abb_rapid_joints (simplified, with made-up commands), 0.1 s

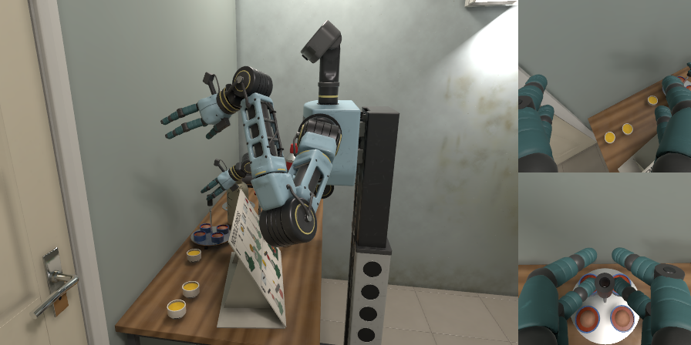R joints -7 2 -19 123 -17 -65 109, 512 -144 212, 80 0 -60, 0 -100 0, 14, tips 19 -15 131, 19 15 131, -19 15 131, -19 -15 131. L joints 14 57 43 142 86 -95 97, 395 302 547, 81 -31 -50, -44 -89 -16, 112, tips 19 66 131, 19 -66 131, -19 -66 131, -19 66 131. Torso joints 785. Base. Camera 61 1133 684, 18 -94 -28, -98 -18 -1
T_ROB_R: MoveAbsJ [-6.9,2.3,-19.1,123.0,-17.3,-65.0,109.2], v10, fine, tool0;
T_ROB_R: g_MoveTo 14.1;
T_ROB_R: Set_thumb [18.6,-15.2,131.0];
T_ROB_R: Set_index [18.6,15.2,130.9];
T_ROB_R: Set_middle [-18.6,15.3,131.2];
T_ROB_R: Set_ring [-18.6,-15.4,131.1];
T_ROB_L: MoveAbsJ [13.7,56.5,42.8,142.0,86.3,-95.5,97.5], v10, fine, tool0;
T_ROB_L: g_MoveTo 111.7;
T_ROB_L: Set_thumb [18.6,66.1,131.0];
T_ROB_L: Set_index [18.6,-66.1,131.0];
T_ROB_L: Set_middle [-18.6,-66.1,131.0];
T_ROB_L: Set_ring [-18.6,66.1,131.0];
Set_torso [784.6];
Set_base [0.0,0.0,0.0];

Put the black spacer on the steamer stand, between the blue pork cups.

T_ROB_R: MoveAbsJ [-7.1,2.4,-19.0,123.0,-17.3,-64.7,109.2], v10, fine, tool0;
T_ROB_R: g_MoveTo 14.0;
T_ROB_R: Set_thumb [18.6,-15.6,131.3];
T_ROB_R: Set_index [18.6,15.4,131.6];
T_ROB_R: Set_middle [-18.6,-7.8,121.0];
T_ROB_R: Set_ring [-18.6,7.5,120.1];
